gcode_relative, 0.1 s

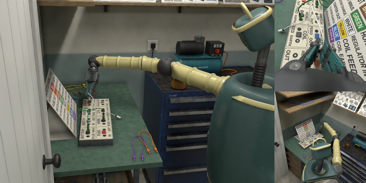R 981 -184 118, -25 67 -70, 94 35 0, 11. Base. Camera 30 1132 813, 39 -83 -38, -90 -44 4

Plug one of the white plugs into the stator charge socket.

G91 G1 X-0.6 Y1.4 Z-5.2 A0.0 B0.0 C0.0 S1.5
